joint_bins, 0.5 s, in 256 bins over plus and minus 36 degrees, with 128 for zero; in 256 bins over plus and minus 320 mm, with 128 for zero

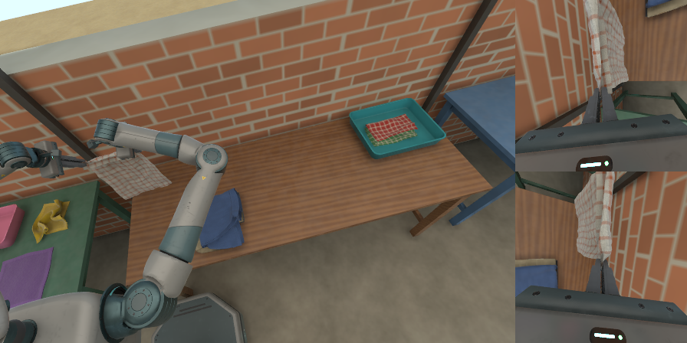R joints 94 35 -71 104 -106 92 -21, 702 -138 459, 49 12 -87, 87 -7 48, 4. L joints 103 32 -84 102 -102 84 -17, 703 104 458, 48 -12 -87, -88 -6 -48, 6. Torso joints 793. Base. Camera -70 -568 1198, 56 -4 -83, -23 -97 -11

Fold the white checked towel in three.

129 128 129 128 128 129 128 7 129 128 129 128 128 129 128 9 128 128 128 128
